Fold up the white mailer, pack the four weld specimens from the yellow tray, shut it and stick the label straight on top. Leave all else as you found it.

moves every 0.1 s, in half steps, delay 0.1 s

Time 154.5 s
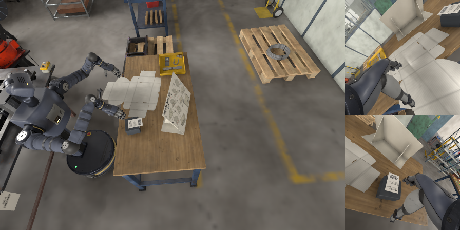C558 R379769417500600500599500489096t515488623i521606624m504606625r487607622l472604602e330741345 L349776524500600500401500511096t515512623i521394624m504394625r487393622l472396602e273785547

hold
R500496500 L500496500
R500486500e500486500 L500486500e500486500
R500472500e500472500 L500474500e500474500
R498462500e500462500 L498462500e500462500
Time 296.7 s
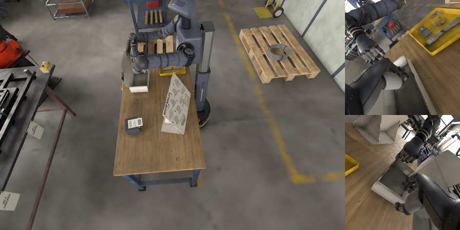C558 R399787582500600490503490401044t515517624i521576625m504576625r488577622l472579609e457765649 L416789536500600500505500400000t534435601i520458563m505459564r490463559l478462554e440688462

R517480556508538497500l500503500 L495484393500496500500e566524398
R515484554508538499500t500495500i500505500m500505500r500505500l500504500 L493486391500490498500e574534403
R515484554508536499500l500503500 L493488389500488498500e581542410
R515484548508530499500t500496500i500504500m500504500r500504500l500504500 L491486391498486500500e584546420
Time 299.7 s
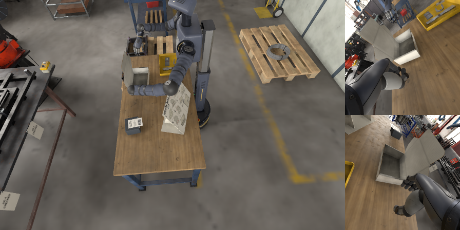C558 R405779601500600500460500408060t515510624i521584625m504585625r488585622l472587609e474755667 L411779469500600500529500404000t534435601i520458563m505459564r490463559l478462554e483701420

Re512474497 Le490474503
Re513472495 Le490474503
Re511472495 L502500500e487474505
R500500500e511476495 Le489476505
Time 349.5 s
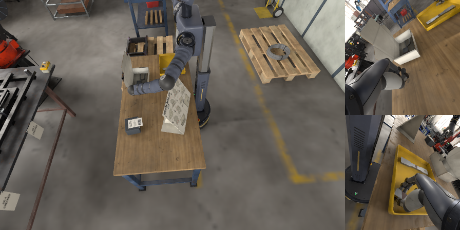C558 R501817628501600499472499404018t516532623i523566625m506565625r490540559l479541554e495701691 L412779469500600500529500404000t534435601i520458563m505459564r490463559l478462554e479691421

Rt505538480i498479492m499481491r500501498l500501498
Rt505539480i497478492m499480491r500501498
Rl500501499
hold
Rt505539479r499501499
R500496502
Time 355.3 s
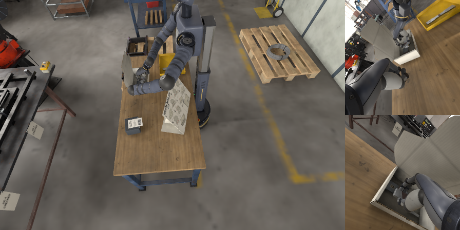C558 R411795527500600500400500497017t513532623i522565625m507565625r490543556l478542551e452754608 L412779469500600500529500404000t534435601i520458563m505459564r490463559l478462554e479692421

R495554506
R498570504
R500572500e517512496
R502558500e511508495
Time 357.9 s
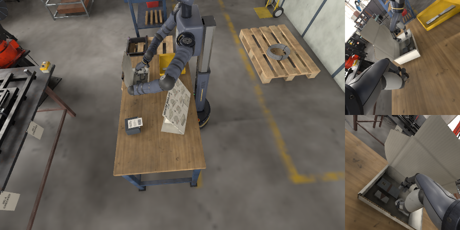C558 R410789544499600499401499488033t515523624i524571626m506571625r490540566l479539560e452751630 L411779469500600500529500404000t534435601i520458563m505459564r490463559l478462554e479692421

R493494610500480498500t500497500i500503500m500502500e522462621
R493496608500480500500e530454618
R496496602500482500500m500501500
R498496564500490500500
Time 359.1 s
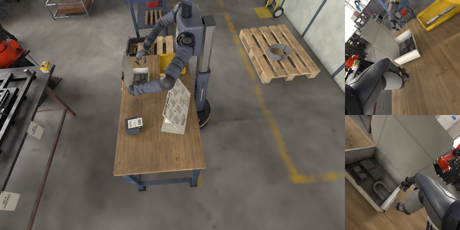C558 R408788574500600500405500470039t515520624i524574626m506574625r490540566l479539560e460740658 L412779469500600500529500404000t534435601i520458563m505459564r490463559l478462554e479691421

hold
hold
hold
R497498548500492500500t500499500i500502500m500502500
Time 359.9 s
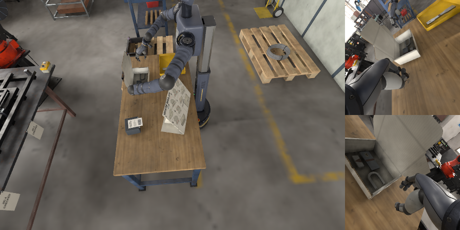C558 R407787592500600500412500452044t515518624i524576626m506577625r490540566l479539560e468728673 L412779470500600500529500404000t534435601i520458563m505459564r490463559l478462554e479691421

R493500513498462500500
R494502495500462498500
R499502492500462498500
R507502487500462500500
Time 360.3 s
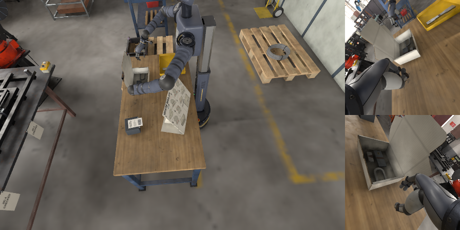C558 R406787593500600500427500431044t515517624i524577626m506577625r490540566l479539560e468723676 L411779469500600500529500404000t534435601i520458563m505459564r490463559l478462554e479691421

R518504486500462500500
R536504485500462500500e494484503
R560502486500464500500
R586502488500466500500
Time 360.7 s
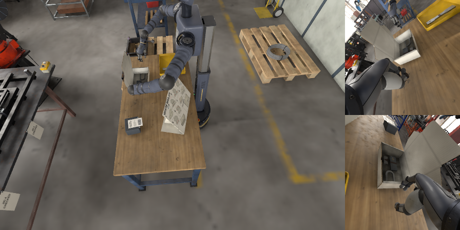C558 R414788589500600500453500412044t515517624i524577626m506577625r490540566l479539560e466720676 L411779469500600500529500404000t534435601i520458563m505459564r490463559l478462554e479691421

R603504490498470500500
R609502493498472500500
R611502493500474498500
R611502493500474498500
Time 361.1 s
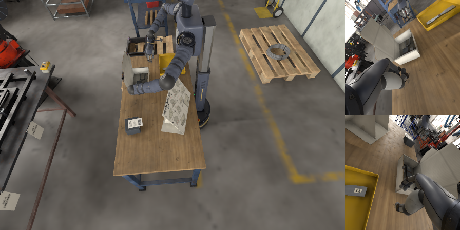C558 R434788588500600499471499404044t515517624i524577626m506577625r490540566l479539560e471718680 L412779469500600500529500404000t534435601i520458563m505459564r490463559l478462554e479691421

R611502491500474500500
R609502491500474500500
R609504493500474498500
R609508493500474498500
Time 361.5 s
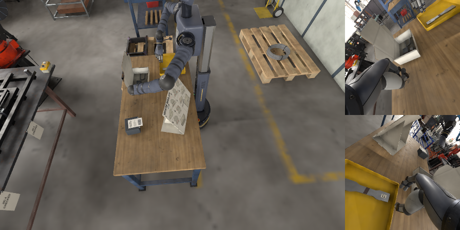C558 R462789585500600500493500400044t515517624i524577626m506577625r490540566l479539560e480717683 L412779469500600500529500404000t534435601i520458563m505459564r490463559l478462554e479691421

R605518492500476500500
R579548494500482500500
R551574495500488498500e501536486
R524568498500494498500 L500500500
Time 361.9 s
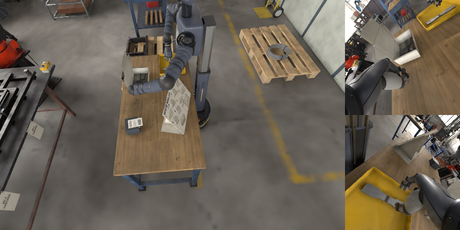C558 R479797584500600500507500400044t515517624i524577626m506577625r490540566l479539560e483721683 L412779469500600500529500404000t534435601i520458563m505459564r490463559l478462554e479691421

R506546501
R500524500
hold
hold
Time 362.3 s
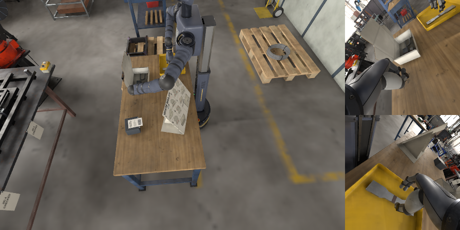C558 R480805584500600500508500400044t515517624i524577626m506577625r490540566l479539560e482726681 L412779469500600500529500404000t534435601i520458563m505459564r490463559l478462554e479691421

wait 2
R500500502
L500500500
L500500498
hold
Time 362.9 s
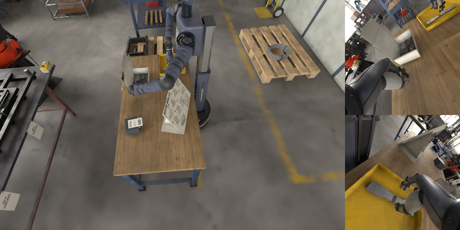C558 R480805584500600500508500400044t515517624i524577626m506577625r490540566l479539560e483726681 L412779469500600500529500404000t534435601i520458563m505459564r490463559l478462554e479691421

hold
hold
R498514500
R498530500
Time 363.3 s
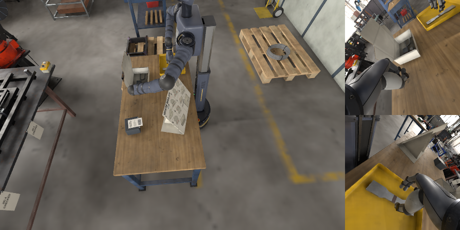C558 R480807584500600500508500400044t515517624i524577626m506577625r490540566l479539560e482727680 L412779469500600500529500404000t534435601i520458563m505459564r490463559l478462554e479691421

R498538500
R498536500
R498536500
R496532500
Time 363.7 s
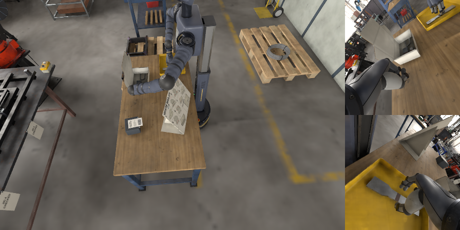C558 R480814584501600500508500400044t515517624i524577626m506577625r490540566l479539560e482729679 L412779469500600500529500404000t534435601i520458563m505459564r490463559l478462554e479691421

R498520500
hold
Ri500501500
Rt500505500i500498500m500498500
Rt501513498i500493499m500494499r500500498l500501498
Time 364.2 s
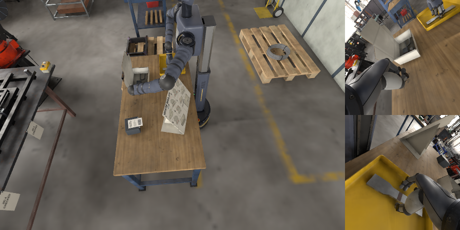C558 R480817584500600500508500400044t515517624i524576625m506576625r490540566l479539560e482731677 L412779469500600500529500404000t534435601i520458563m505459564r490463559l478462554e479691421

Rt502521496i499489498m500490498r500500497l501500497
Rt502522495i499489498m500490497l501500497
Rt502519495i499490498m500492497r500500497l501501497
Rt500506498i500496499m500497499r500500497l501501498
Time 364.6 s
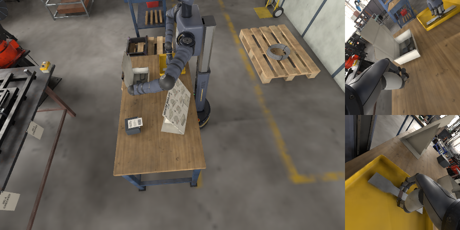C558 R480817584501600499508499400021t516532622i523568624m507568623r490540563l479539556e482731677 L412779469500600500529500404000t534435601i520458563m505459564r490463559l478462554e479691421

Rt500502500i500496500m500498500l500500498
Rt500507499i500494500m499495500r500500497l500500498
Rt501511497i499492499m499493499l500500498
Rt502523491i499487496m499488496r500501497l500501498
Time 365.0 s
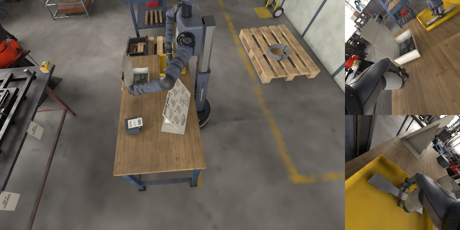C558 R480817583501600499508499400021t516531623i523567625m506567624r490540559l479540554e482731677 L412779469500600500529500404000t534435601i520458563m505459564r490463559l478462554e479691421

Rt503529487i498485495m500486494l500501498
Rt504534484i498482494m500484493
Rt504534483i498481493m499483492r500501499l500501499
Rt504537481i497478492m499480491l500501499
Rt504538481i497477492m499479491r500501499
Rr500501499
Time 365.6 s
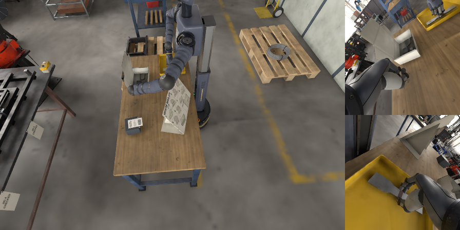C558 R480817583501600499508499400018t516532623i523566625m508566624r490542557l478542551e482731677 L412779469500600500529500404000t534435601i520458563m505459564r490463559l478462554e479691421

R500502502
R500492504
R500478504 L500500502
R498452500
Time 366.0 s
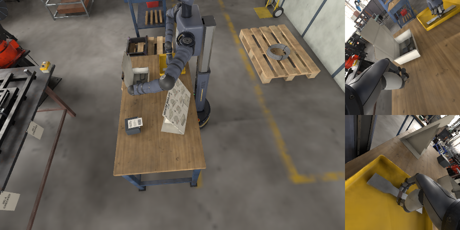C558 R480816584501600500508500400017t516533623i523565625m508565624r490542556l478542551e482731678 L411779469500600500529500404000t534435601i520458563m505459564r490463559l478462554e479691421

R500432502t504526485i498483493m497484493r499501500
R498412500t504520489i498484494m498488496
R490402499500502500500t499485508i501505503m500506506r500498510l501497509
R456418502500510500500t498487508i501501502m502506506
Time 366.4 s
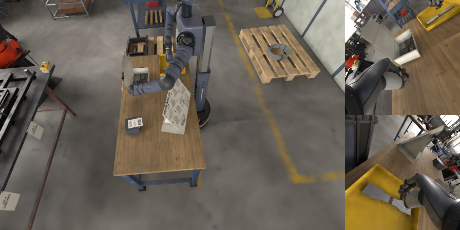C558 R478796584500600500507500400000t517551618i523557624m505550620r490542558l478541553e482722682 L412779469500600500529500404000t534435601i520458563m505459564r490463559l478462554e479691421

R429446505500516500500t498490507i501499502m501504505
R447474505500512498500t499498502i501496500m501498501
Rt500503500i500495500m500495500
Ri500494500m500496500
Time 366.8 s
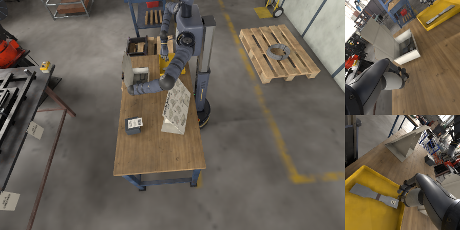C558 R468789585501600500500500400000t515542624i524555625m507553625r490540566l479539560e480718684 L411779469500600500529500404000t534435601i520458563m505459564r490463559l478462554e479691421

Rt501516494i498493497m499493496r500500499l500500499
R504502500t501514495i498495497m499495497
R508508501500496500500t501505497i499501498m500500498
R512514501500494500500t500492500i500506500m500506500r500500501
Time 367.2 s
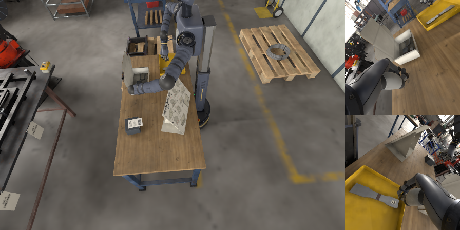C558 R469790585501600500500500400000t515545623i523553625m506552625r490540565l479539559e480718684 L412779469500600500529500404000t534435601i520458563m505459564r490463559l478462554e479691421

R514514501500494500500t500488501i501506500m500508500l500500501
R514514501t500488502i501507501m500508501
R514514501500496500500t500491501i500506501m500506501
R514514501500494500500t500493500i500506500m500506500
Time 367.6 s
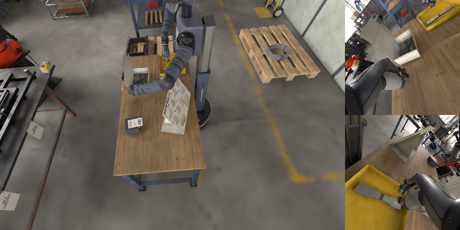C558 R472793585501600500504500400013t515533624i524561625m506561625r490540566l478539560e481719683 L412779469500600500529500404000t534435601i520458563m505459564r490463559l478462554e479691421

R514514501500494502500t500495500i500504500
R514514499500494500500t500494500i500505500m500506500
R514514501500494500500
R514514501500496500500t500494500i500506500m500505500
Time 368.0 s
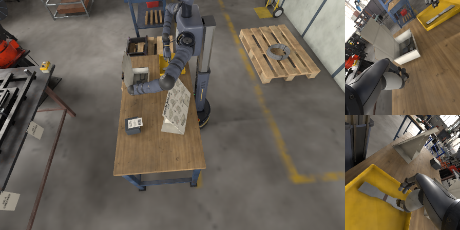C558 R475796585500600500509500400026t515526624i524567625m506568625r490540566l478539560e481721683 L412779469500600500529500404000t534435601i520458563m505459564r490463559l478462554e479691421

R514516501500496500500t500496500i500504500
R514522501500494500500t500495500i500506500m500505500
R514530501500494500500t500496500
R510544501500496500500m500503500
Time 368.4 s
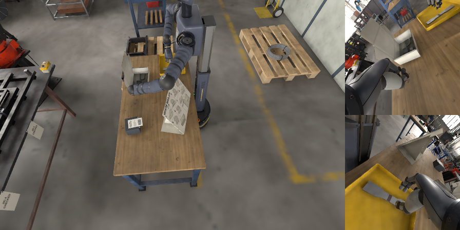C558 R478800586500600500512500401035t515522624i524573625m506572625r490540566l478539560e482722682 L412779469500600500529500404000t534435601i520458563m505459564r490463559l478462554e479691421

R506558501
R502556500
R500544500
R500534500
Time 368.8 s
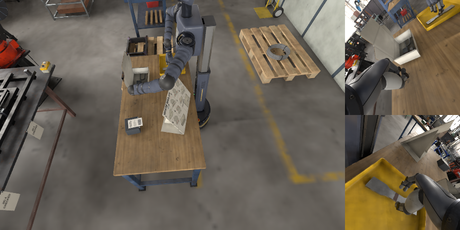C558 R479813586500600500514500401039t515520624i524574625m506574625r490540566l478539560e481728679 L411779469500600500529500404000t534435601i520458563m505459564r490463559l478462554e479691421

R500530500
R500522502
R500510500
hold
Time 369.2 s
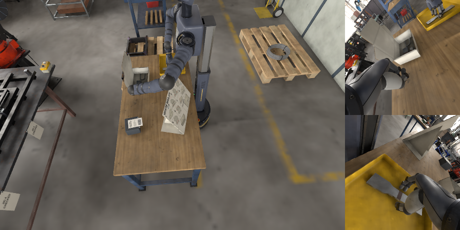C558 R479817585500600500514500401040t515519624i524574625m506574625r490540566l478539560e481730678 L412779469500600500529500404000t534435601i520458563m505459564r490463559l478462554e479691421

Rt501506500i500498500m500498500
Rt501517497i499493499m500493498r500500497l501501498
Rt502527493i499488497m500488496
Rt502528492i499487497m500488496r500500497l501500497
Rt502521492i499489497m500491497r500500497l501500497
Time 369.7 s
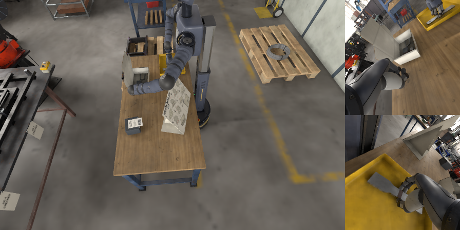C558 R479817585500600500514500401020t516532622i523567624m506567623r490540563l479540558e481730678 L412779469500600500529500404000t534435601i520458563m505459564r490463559l478462554e479691421

Rt501513496i499492499m499492498r500500497
Rt501509498i499495500m499495500r500500497l500500498
Rt502517494i499491498m499491497r500500497l500500498
Rt502521493i499490498m500490497l500500498
